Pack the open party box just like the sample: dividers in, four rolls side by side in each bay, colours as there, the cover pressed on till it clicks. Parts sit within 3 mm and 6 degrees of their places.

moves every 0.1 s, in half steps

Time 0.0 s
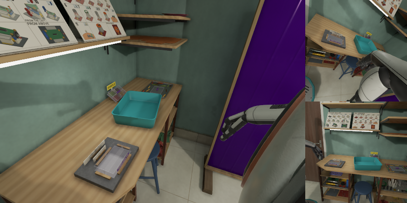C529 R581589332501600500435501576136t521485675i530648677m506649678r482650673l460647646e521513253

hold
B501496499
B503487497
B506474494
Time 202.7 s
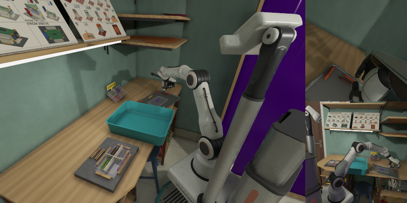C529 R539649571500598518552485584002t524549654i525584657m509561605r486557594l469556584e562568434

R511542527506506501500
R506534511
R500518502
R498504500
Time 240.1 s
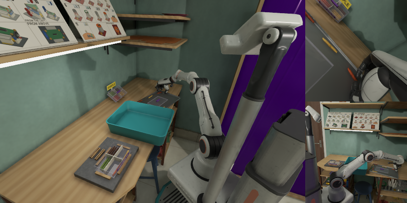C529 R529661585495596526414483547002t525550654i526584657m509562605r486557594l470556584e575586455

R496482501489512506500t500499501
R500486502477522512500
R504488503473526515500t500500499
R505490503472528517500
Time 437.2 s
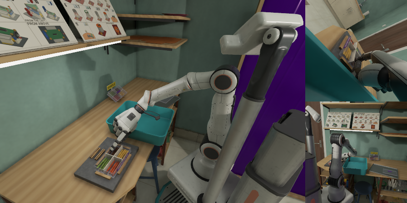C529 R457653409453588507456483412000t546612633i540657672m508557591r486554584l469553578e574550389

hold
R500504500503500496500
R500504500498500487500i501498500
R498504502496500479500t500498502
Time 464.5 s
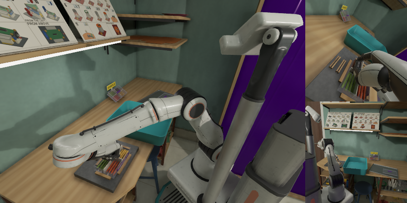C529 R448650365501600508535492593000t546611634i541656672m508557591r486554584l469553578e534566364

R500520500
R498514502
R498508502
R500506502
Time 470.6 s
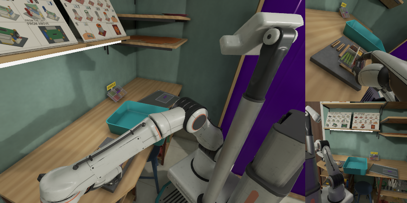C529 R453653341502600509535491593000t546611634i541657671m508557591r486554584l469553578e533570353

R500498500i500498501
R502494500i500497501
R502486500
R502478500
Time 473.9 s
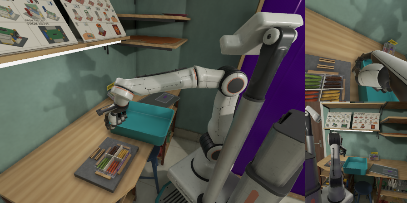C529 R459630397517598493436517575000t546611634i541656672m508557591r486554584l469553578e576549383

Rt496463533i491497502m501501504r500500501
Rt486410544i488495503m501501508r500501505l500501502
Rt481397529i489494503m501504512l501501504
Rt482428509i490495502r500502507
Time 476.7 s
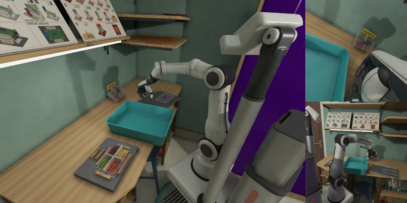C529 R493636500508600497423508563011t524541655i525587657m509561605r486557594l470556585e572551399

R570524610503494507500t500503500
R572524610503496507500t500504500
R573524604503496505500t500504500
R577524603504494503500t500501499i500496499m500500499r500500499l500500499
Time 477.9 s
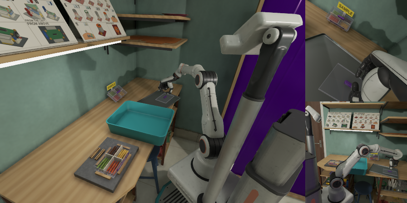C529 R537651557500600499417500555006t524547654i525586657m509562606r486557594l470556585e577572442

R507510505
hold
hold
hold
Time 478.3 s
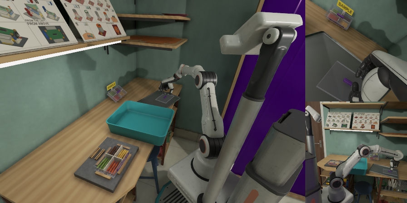C529 R538653558500600500417500555006t524547654i525586657m509562606r486557594l470556585e577572443

hold
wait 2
R499498496
hold
hold
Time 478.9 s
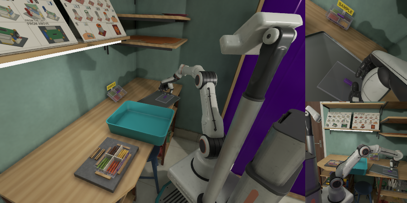C529 R537653558500600500417500555006t524547654i525586657m509562606r486557594l470556585e577572442

hold
R502508492
R501522486
R500528488
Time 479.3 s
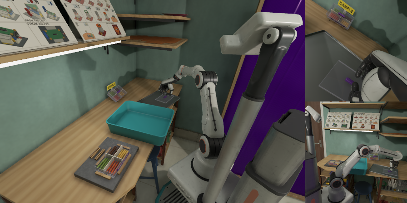C529 R537655556500600500417500555006t524547654i525586657m509562606r486557594l470556585e577571442

R499526496
R500520498
R500510498
hold
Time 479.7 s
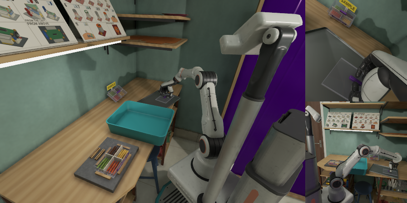C529 R537660556500600500417500555006t524547654i525586657m509562606r486557594l470556585e577572442

R500498498
Rt500502500i500497500
Rt500505500i500495500
Ri501495500
Ri501495500
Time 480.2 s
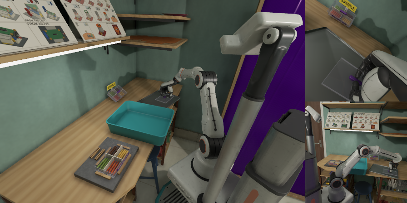C529 R537660556500600500417500555000t524551654i526582657m509561605r486557594l470556585e577572442

Rt500498501i501495500
Rt500503498i500495497m500500499r500500498l500500499
Rt501509495i501491494m500500496r500500496l500500496
Rt502515492i502488492m500499495r500500496l501500496
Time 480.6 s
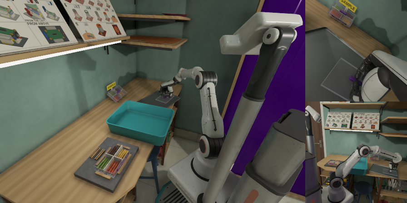C529 R537660556500600500417500555000t524551654i526579656m509561603r486557591l470556582e577572442

Rt502514494m500500495r500500496l501501496
Rt502515494i503487494m500500495r500500496l501501496
R500498498m500500495r500500496
Rm500500496r500501496l500501497
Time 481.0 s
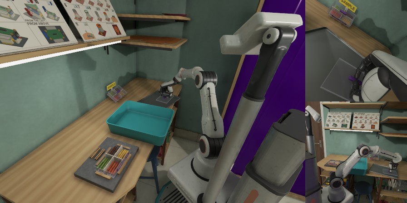C529 R537660556500600500417500555000t525552654i528579657m509561596r486557586l470557577e577572442

Ri501487492m500500496r500501496l500501497
R500496498m500500496r500501496l500501497
R500484498
R500470498m500501497r499501497l500501498
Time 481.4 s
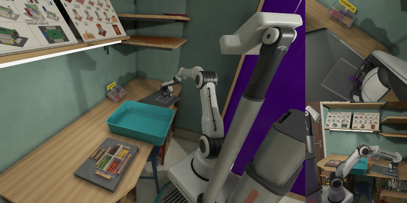C529 R537658556500600500417500555000t524552654i526580657m509561592r486558582l470558574e577572442

R497458493
R495452485m500502498r499502498l500501498
R488442467
R478436449
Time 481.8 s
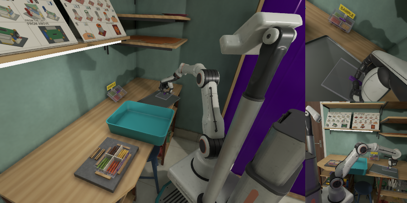C529 R535647551500600500417500555000t524552654i526580657m509563589r486559580l469559572e577568437

R466436424r500502499
R458442404
R453452389
R448464382498502500500
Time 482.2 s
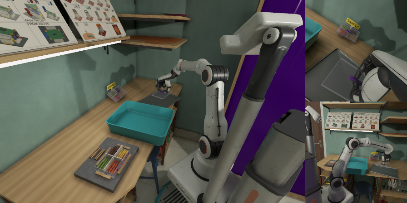C529 R526636530499600501417499556000t524552654i526580657m509563589r486561579l469559572e576557418

R448476380
R449484376
R450490374
R449494378500498500500
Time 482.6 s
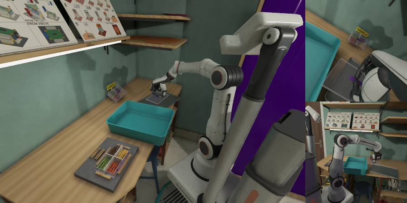C529 R514633503500600501417499556000t524552654i526580657m509563589r486561579l469559572e579550395

R447498377500496500500
R449498376
R451498376498496502500
R451496376500494502500
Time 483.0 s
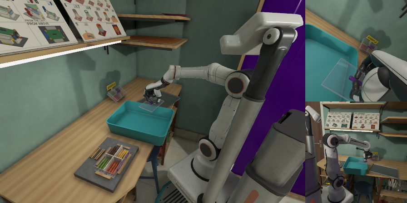C529 R503633476499600503416498554000t524552654i526580657m509563589r486561579l469559572e586549377

R450498380
R449498378498496502500
R449498378498494502500
R449496378500494502500
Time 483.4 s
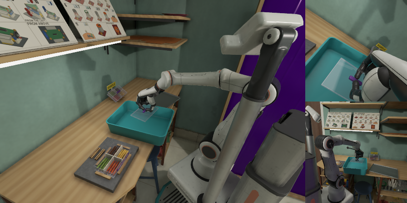C529 R491632449498600504414497552000t524552654i526580657m509563589r486561579l469559572e599552368

R448496380500494502500
R448496380498494502500
R447496377498494502500
R448496380498494502500
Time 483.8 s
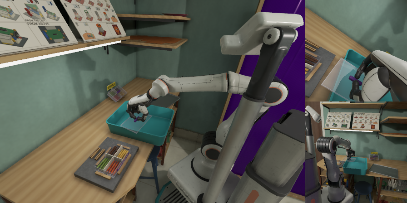C529 R479631423498600505413495548000t524552654i526580657m509563589r486561579l469559572e608553373

R446496379498494500500
R444498379496494499500
R444504381496492501500
R444510381496490501500
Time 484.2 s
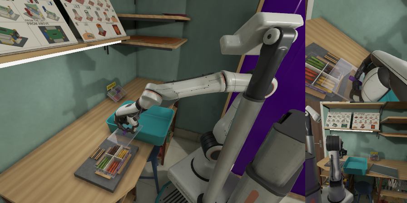C529 R467632397497600505410495544000t524552654i526580657m509563589r486561579l469559572e604552382

R448516392496488499500
R452524403498488500500
R464530426498490502500
R474534448496490501500
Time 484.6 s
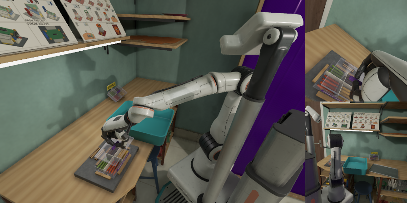C529 R458637377498600505407496537000t524552654i526580657m509563589r486561579l469559572e592550385

R483532470
R491528486498496502500
R497516495
R500506500498500502500
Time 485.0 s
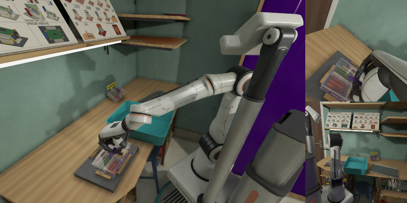C529 R456642374497600504406496535000t524552654i526580657m509563589r486561579l469559572e587549384

hold
hold
hold
R502498502
R503500505
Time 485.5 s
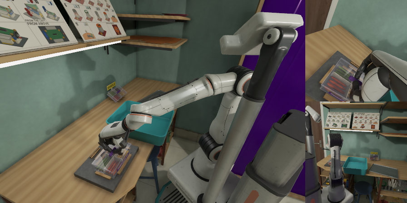C529 R456642374497600503406496535000t524552654i526580657m509563589r486561579l469559572e588549384

R503500505
hold
hold
R502506498500502502500
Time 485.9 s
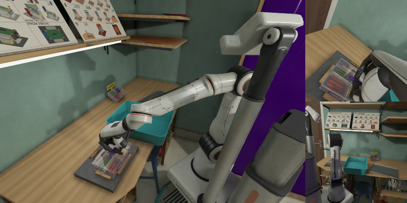C529 R456642374497600503406496535000t524552654i526580657m509563589r486561579l469559572e588549384

R503514496
R502518498502502502500
R502514500
R501508506
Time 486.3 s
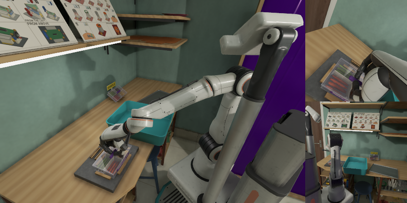C529 R456646374496600504407495536000t524552654i526580657m509563589r486561579l469559572e587549384

R498502510
R498502508496500497500
R499502504495500497500
R500502502495500497500
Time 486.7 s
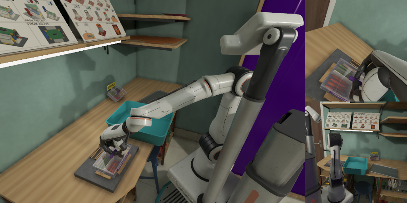C529 R456647375497600502407497536000t524552654i526580657m509563589r486561579l469559572e586549384

R500502502495500497500
R500504500495500497500
R500504500496500497500
hold
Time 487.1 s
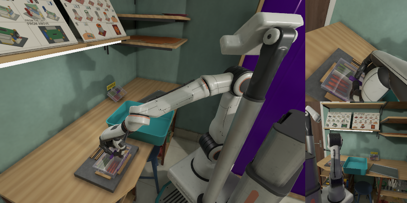C529 R455648374500600498407500536000t524552654i526579657m509563589r486561579l469559572e585549383

hold
R502508502t503515492i502487493
R502514502
R502522500
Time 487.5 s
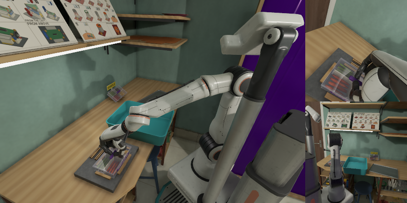C529 R455648375499600498407500536000t524552654i526579656m509563589r486561579l469559572e585549383

R502526500
R502530500t502514494i503487493
R502532500
R504532501
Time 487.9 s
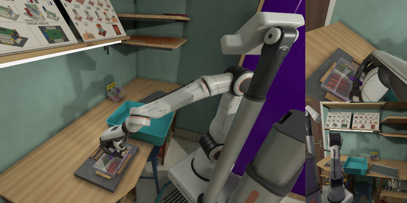C529 R455649375498600498407499536000t524550652i527579655m509563589r486561579l469559572e584549383

R504528501
R502516500
R502504500
R502504500
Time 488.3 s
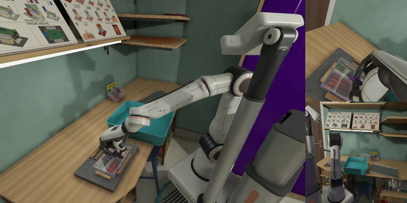C529 R455649375499600498407500537000t525551653i528579655m509563589r486561579l469559572e584549383

R502504500
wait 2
R502502500
R502498500
R502494500
R502492500
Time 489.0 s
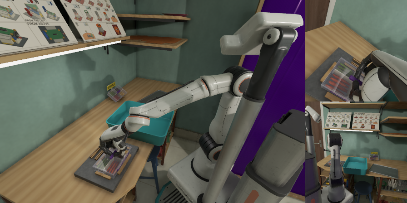C529 R455649374500600498407500537000t525552654i528579656m509563589r486561579l469559572e585549383

hold
hold
hold
R502502502
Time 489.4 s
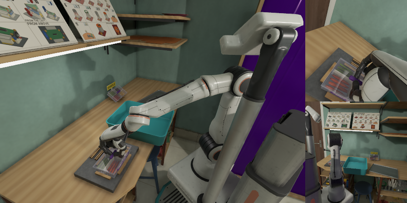C529 R456648374500600498407500537000t524552654i528579656m509563589r486561579l469559572e585549383

R502506502t501510496i501489494
Rt500504498i500496498
Rt500499500i500501500
Rt500499500i500502500
Rt500499500i500502500
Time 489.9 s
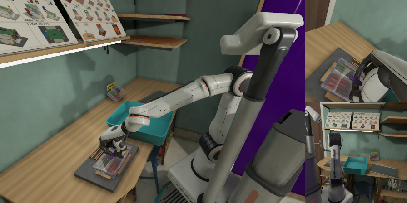C529 R456649375500600498407500536001t524550654i527581656m509563589r486561579l469559572e584549383

Rt500498500i500503500
Rt500495500i499506500m500499503r500499502l500499502
Rt500494501i498507501m500499508l501496504
Rt500497501i498506501m500499508r500497509l500499506
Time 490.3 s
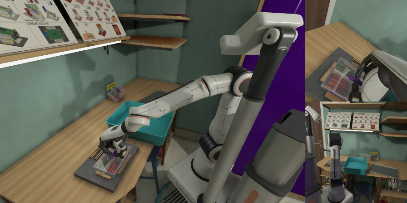C529 R456649375500600498407500536008t524544654i526586656m509562595r486560582l469556575e584549383

Rt500500501i498504501m500500509r500498506l501499504
R500498500t500502500i498503501m500500508l501499507
R500488500m500499505r500498504l501499506
R502476500m499500503r500498505l501499505
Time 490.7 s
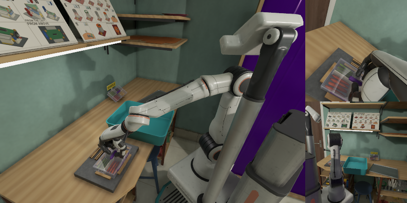C529 R455647374500600498407500537008t524546655i525590657m509561604r486556589l469556583e585549383

R504460501i500499500m499500502
R506448499i500498500r500500502
R513438496r500501502l500500501
R522438492
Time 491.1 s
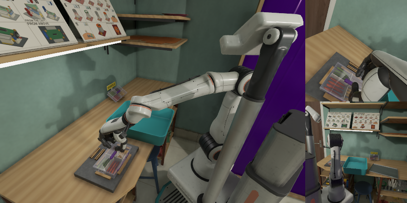C529 R457636374499600498407500537008t524546655i525589657m509561605r486556593l470555585e589549384

R529454489
R533474490
R522492494
R509498498
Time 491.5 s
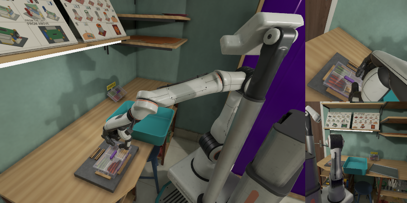C529 R462631372499600498407500537008t524546655i525589657m509561605r486557593l470555585e596550386

hold
hold
R496490509t500502500i501496499
R490478518t500501500i500497499
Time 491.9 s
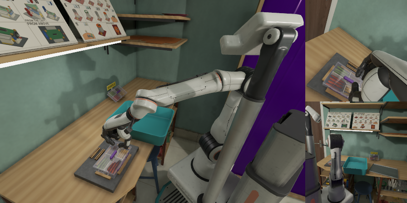C529 R462630373500600498407500537006t524547655i525587657m508561605r486557593l470555585e595550385

R479474533t501505498i501493497m500501498r500501498l501501497
R466474548500502500500t500499500i500499500m500501501r500500501l501500500
R454474568t501504498i501495498m500500499r500500499l500500499
R446476585500502502500t500499501i500500501m500500502r500500501l500500501
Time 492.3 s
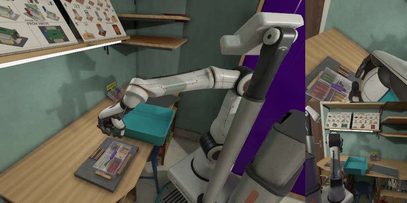C529 R453624385500600498407501537001t525550653i526583655m509561604r486557593l470555584e590549384

R440480598501504504500t500502500i500498500m500500501
R436484608t500506498i501494498m500500497r500501497l500501497
R439486612503504505500t500500501i500500501m500500501r500500501l500500501
R442486617503506505500i499502501
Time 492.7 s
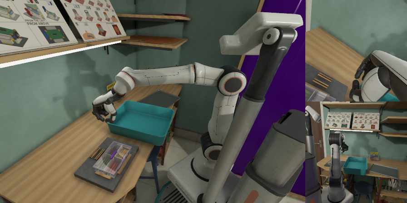C529 R439621409499600498408500540000t525552654i526582656m509561604r486557593l470556584e576549384

R448486620503506505500
R453488623503506505500
R463488623503506507500
R473490625505506507500
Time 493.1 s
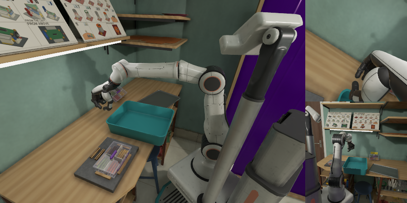C529 R430618436497600499410498543002t525550655i525584657m509561606r486557594l470556585e562552390

R488490630505508507500
R503492629505510507500
R526492625505510507500
R548496620505508507500i501500500
